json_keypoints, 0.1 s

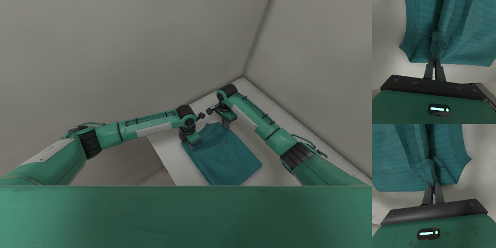R 580 -207 880, -19 -13 -97, 81 54 -23, 7. L 458 -25 881, -19 -12 -97, -81 -54 23, 7. Base. Head 0 57. Camera 126 -1 1608, 54 0 -84, 0 -100 0
{"right": {"points": [603.0, -192.2, 996.6, 568.7, -214.6, 882.9, 590.8, -199.9, 876.6]}, "left": {"points": [480.9, -10.0, 997.5, 447.1, -32.2, 883.7, 468.9, -17.7, 877.6]}, "base": [0.0, 0.0, 0.000], "head": [0.002, 1.001]}

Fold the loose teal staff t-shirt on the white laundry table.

{"right": {"points": [613.7, -184.2, 980.7, 574.7, -210.2, 869.6, 594.1, -197.2, 862.4]}, "left": {"points": [491.3, -2.3, 980.3, 451.7, -28.3, 869.3, 473.2, -14.0, 861.5]}, "base": [0.1, 0.1, 0.000]}
